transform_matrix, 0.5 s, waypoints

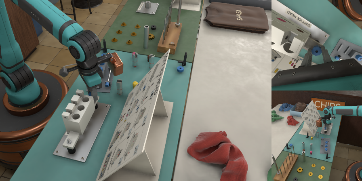R 657 -178 880, 0 0 -100, -77 64 0, 31. Camera 1051 -753 1572, -25 67 -70, 93 36 0
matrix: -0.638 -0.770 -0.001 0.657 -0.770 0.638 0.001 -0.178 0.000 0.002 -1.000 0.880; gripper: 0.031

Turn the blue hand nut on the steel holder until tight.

matrix: -0.966 0.260 -0.001 0.657 0.260 0.966 0.003 -0.178 0.002 0.003 -1.000 0.880; gripper: 0.025
